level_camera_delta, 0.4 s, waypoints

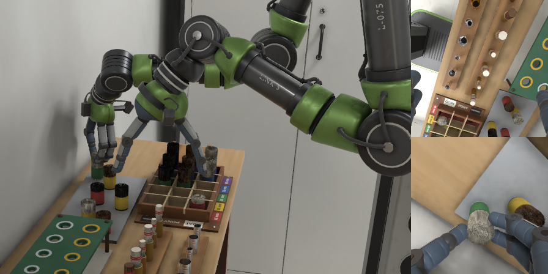R -230 603 1432, -5 100 -4, 60 0 -80, 21, tips 0 -20 144, 12 18 146, -12 18 147. L -57 453 1043, 0 100 0, -99 0 -13, 126, tips 0 75 145, 12 -74 147, -12 -74 147. Base. Camera 675, 2 36 93, 100 -5 0

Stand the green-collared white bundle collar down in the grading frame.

R535451491500499500486t500509497i500492498m500491497 L500500500500499500500 B500500500
